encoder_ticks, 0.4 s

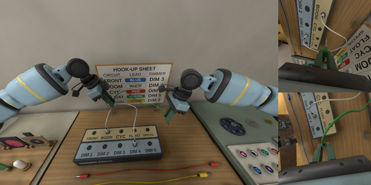R joints 107 48 -84 110 103 -83 -26, 440 -169 230, -9 28 -96, 99 -4 -11, 15. L joints 103 36 -72 94 99 -83 -28, 521 105 276, 3 -43 -90, 100 7 -1, 15. Torso joints 466. Base. Camera 161 -7 599, 80 -7 -60, -8 -100 0
3269,2598,1091,3295,3221,1100,1757,15,3223,2461,1227,3117,3174,1108,1724,15,466,0,0,2048

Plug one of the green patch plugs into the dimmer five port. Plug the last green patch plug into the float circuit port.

3208,2637,1111,3381,3213,1269,1755,0,3115,2490,1257,3237,3122,1299,1822,0,466,0,0,2048
